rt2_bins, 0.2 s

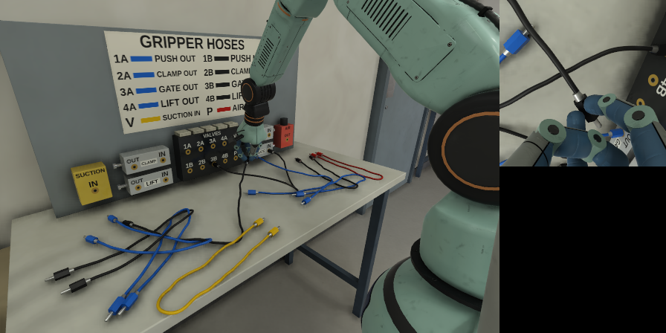R 596 -128 106, 36 -14 -92, 86 -33 38, 17, tips 0 28 103, 10 4 147, -9 -2 144. Base. Camera -57 398 413, 72 -59 -37, -63 -77 -1

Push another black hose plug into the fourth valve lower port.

0 155 134 114 130 133 165 251 128 128 128 128 128 128 128 128 128 128 128 128
